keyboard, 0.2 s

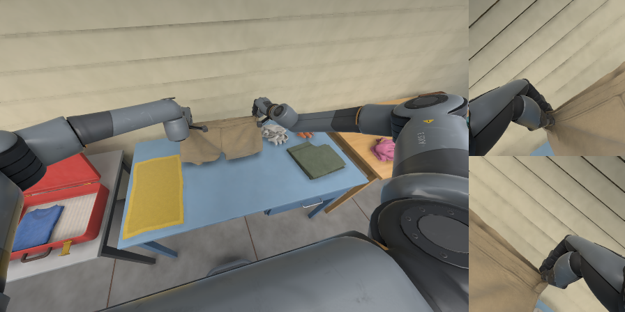R 105 480 651, -18 86 47, -31 -50 81, 0, tips 14 41 123, 24 48 124, 6 53 125, -13 48 121. L -208 473 569, -8 89 45, 19 45 -87, 0, tips 16 -36 125, 24 -51 125, 6 -51 126, -13 -48 120. Base. Head -14 52. Camera 1686, 0 78 62, 100 0 0

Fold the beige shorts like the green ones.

R> d5 f18 s20 k1 L> d5 f18 s19 k1
